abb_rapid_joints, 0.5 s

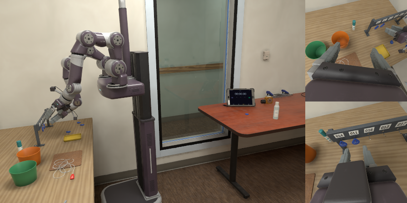R joints -15 50 57 84 20 -67 3, 483 -147 183, 83 -10 -55, -11 -99 2, 41. L joints 13 -3 75 93 118 38 14, 441 156 319, 58 -41 -70, -61 -79 -4, 94. Torso joints 872. Base. Camera 322 1496 710, -33 -90 -27, -93 36 -5
T_ROB_R: MoveAbsJ [-15.3,50.0,57.0,84.2,20.2,-67.4,3.4], vmax, fine, tool0;
T_ROB_R: g_MoveTo 41.0;
T_ROB_L: MoveAbsJ [13.3,-2.5,75.1,93.0,117.9,37.5,14.4], vmax, fine, tool0;
T_ROB_L: g_MoveTo 94.0;
Set_torso [872.3];
Set_base [0.0,0.0,0.0];

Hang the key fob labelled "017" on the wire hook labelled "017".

T_ROB_R: MoveAbsJ [-14.2,51.7,56.0,82.1,19.3,-66.2,2.7], vmax, fine, tool0;
Set_base [0.1,-0.2,0.0];
